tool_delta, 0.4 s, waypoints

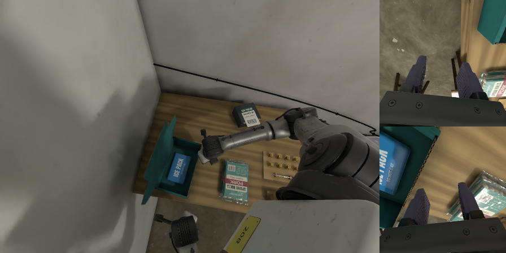R 88 800 192, 0 100 1, 90 0 44, 50. L -16 773 -85, -1 100 0, 46 1 89, 53. Base. Head -49 66. Camera 917, 0 91 41, 100 0 0

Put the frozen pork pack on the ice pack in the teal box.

R488556515500499464489 L441543527499500489488 B500500500
